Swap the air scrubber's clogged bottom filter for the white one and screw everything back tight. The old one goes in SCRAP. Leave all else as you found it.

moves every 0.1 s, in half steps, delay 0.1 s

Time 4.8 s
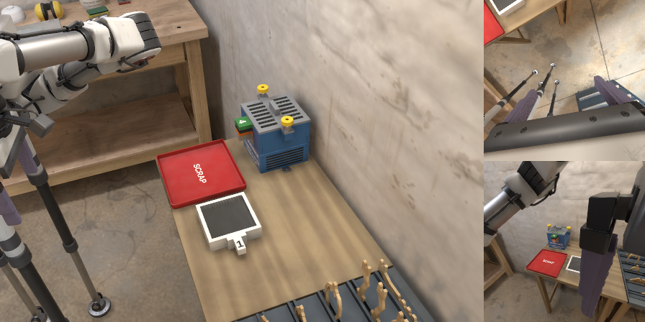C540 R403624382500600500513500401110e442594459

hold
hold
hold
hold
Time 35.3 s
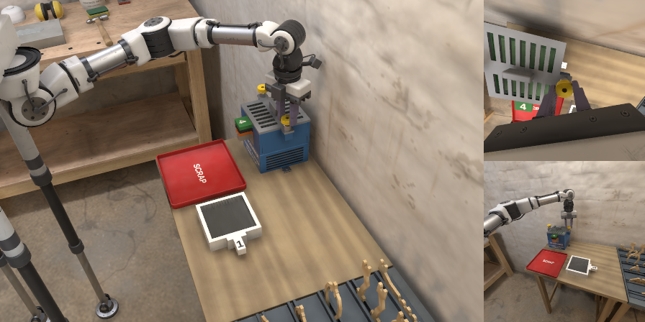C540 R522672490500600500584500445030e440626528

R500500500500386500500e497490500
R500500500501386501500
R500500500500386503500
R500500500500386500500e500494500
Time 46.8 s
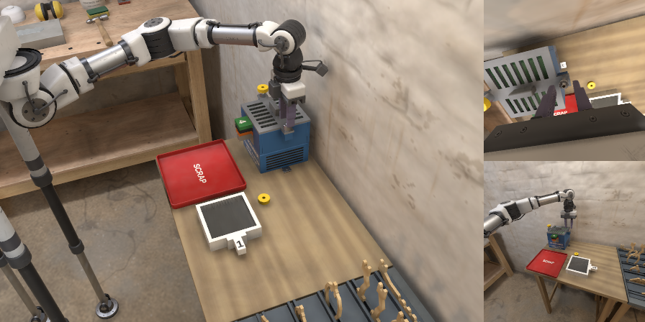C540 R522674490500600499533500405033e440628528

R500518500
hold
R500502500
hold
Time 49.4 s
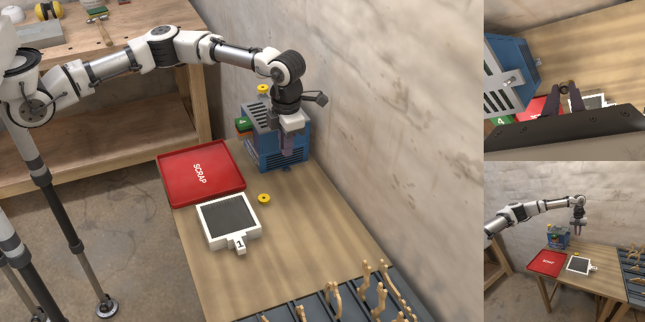C540 R518683463500600500533500405019e447632517

R488570412e524530452
R488570412
R489570413
R491572415
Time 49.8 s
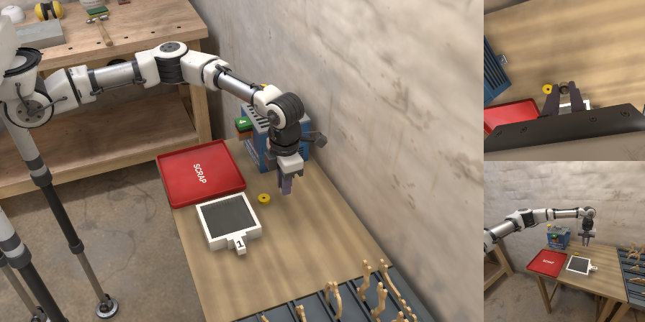C540 R516698444500600500533500405019e451639506

R492568428
R494558448e508524459
R496544470
R499528487
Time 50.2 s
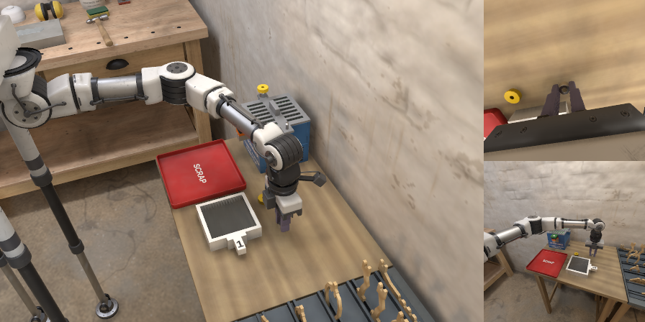C540 R514711431500600500533500405019e453645497

R499518499
hold
hold
R500500500
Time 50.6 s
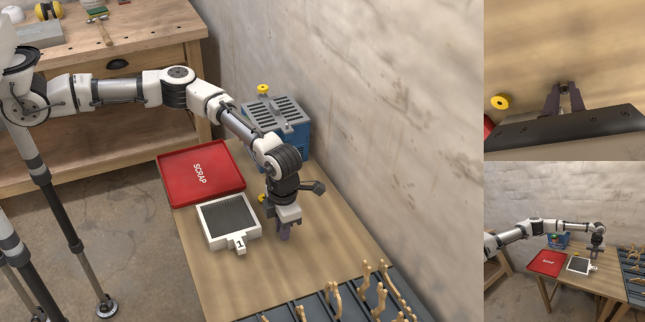C540 R514714430500600500533500405019e453646497

hold
hold
hold
R500500500500500500514
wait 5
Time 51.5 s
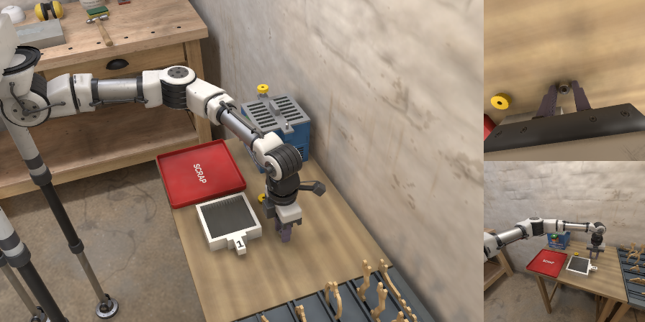C540 R514714430500600500533500405033e453646497

R500490500
R499468501
R498448513
R498436541
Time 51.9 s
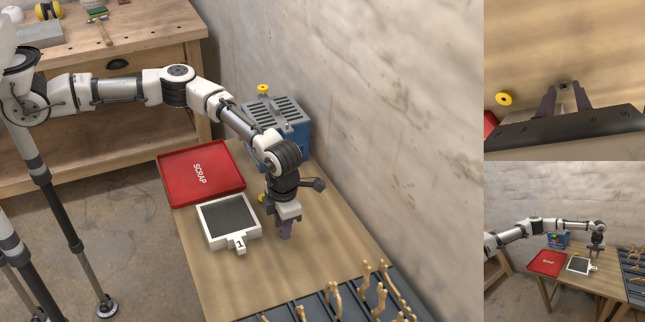C540 R514708431500600500533500405033e453644498

R497434572500500500513e485462559
R495434590e479460570
R494436595e474466574
R492438596e472468569
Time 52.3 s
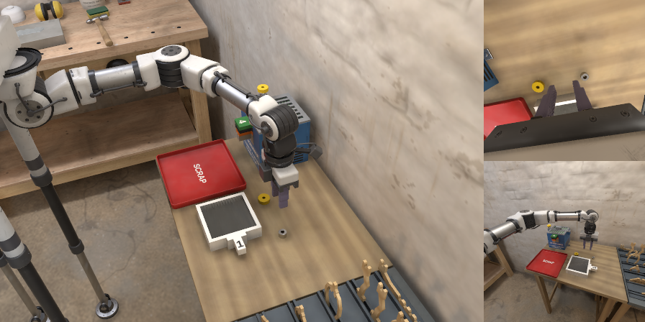C540 R513694448500600500532499405033e449636513

R494438597
R492442596
R494440597
R494446600e463472554
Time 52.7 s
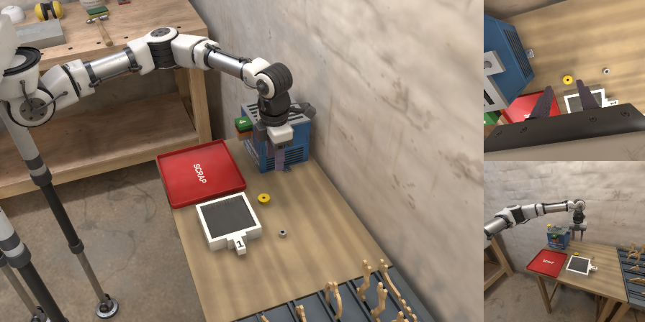C540 R511681468500600500532499405046e441630526

R493450603e459470553
R493458606e459478550
R493466609e459486547
R493472612e459488544
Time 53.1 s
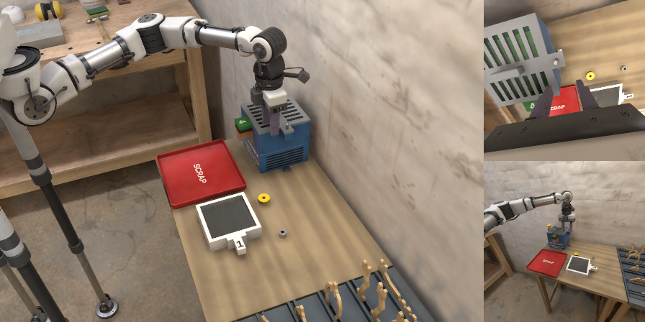C540 R510671494500600500532499405046e433626537

R492474613e461490540
R490476612e462490536
R492476610e464490532
R493478609e467488526
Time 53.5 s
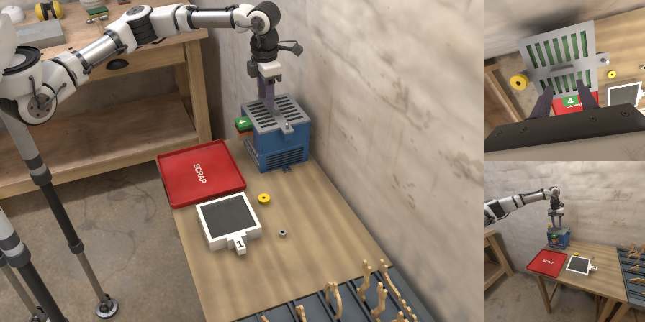C540 R508666518500600499532499405046e424624546

R495486599
R494502572
R496512542
R500512517
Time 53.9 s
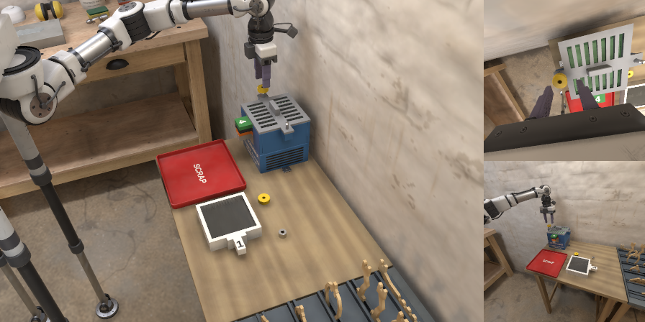C540 R507666531500600499532499405046e420624549

R500508506
R500504500
hold
hold
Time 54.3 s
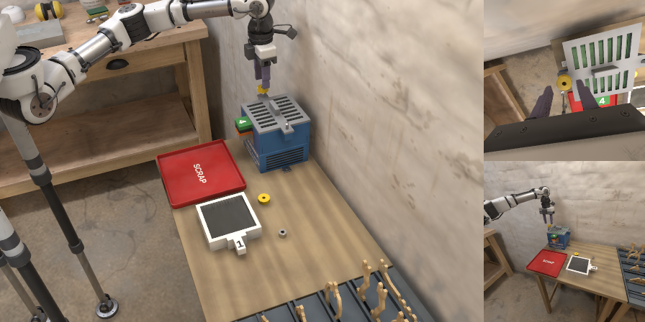C540 R507667531500600500533500405046e420624549

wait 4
R500504500
hold
R500504500
hold
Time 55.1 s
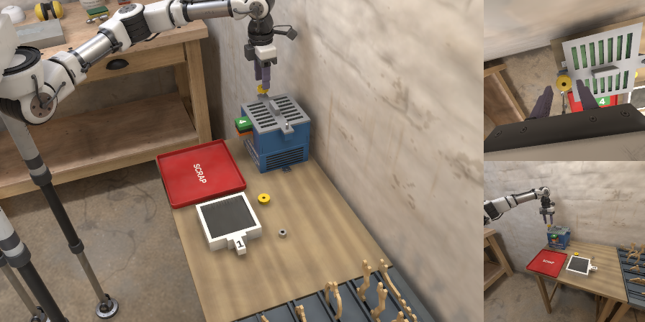C540 R507667531500600500533500405046e420625549

hold
hold
R500510500500516500496
R501520501500532500500
R501524501500538500500
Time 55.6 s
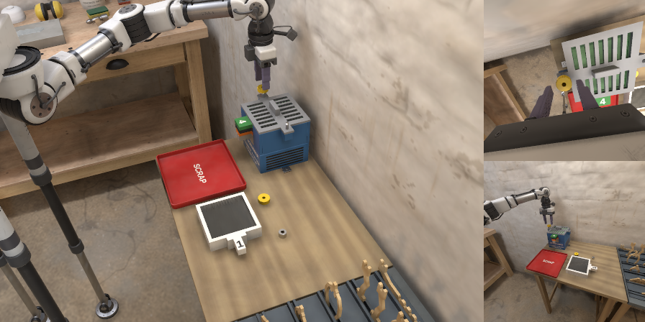C540 R507669531500600500525500403046e420626550

R500522500500536500500e500508503
R500516500500526500497e499502501
R500508500500516500500
hold
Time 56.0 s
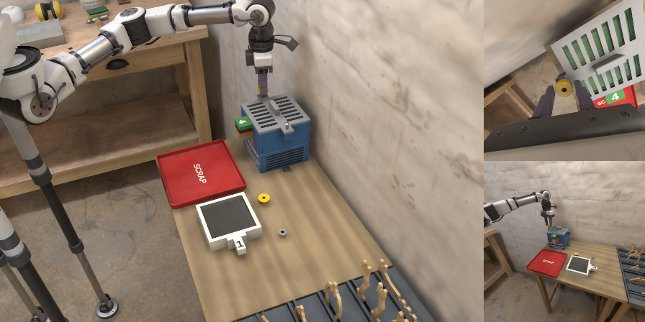C540 R507673531500600500503500400039e420628550

hold
hold
R500500500500500500483
hold
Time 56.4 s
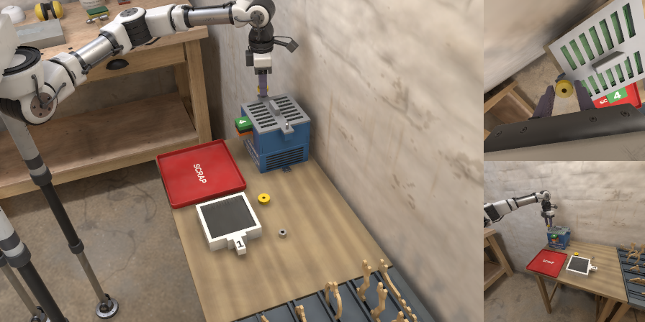C540 R508673531500600500501500400030e420628550

hold
hold
R500500500500476500500
R500500500500430500490
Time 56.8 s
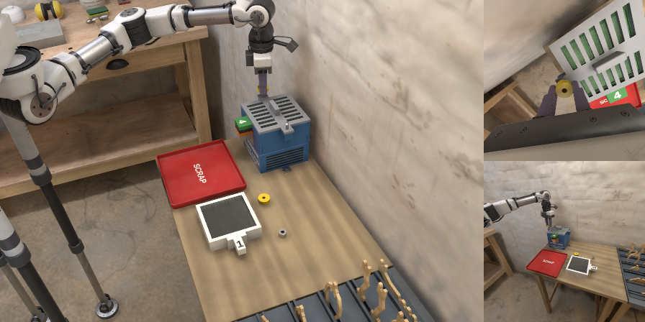C540 R508673531500600500507500400029e420628550

R500500500500398500500e500494500
R500500500500388500500
R500500500500386500500e500492500
R499500499501386501500
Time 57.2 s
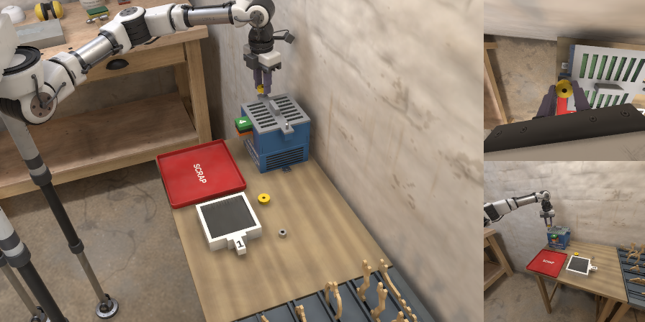C540 R508673531500600500575500434029e419627550

R499500499501386501500e501492499
R499500499499386501500
R500500500499386501500e500492500
R500500500499386501500
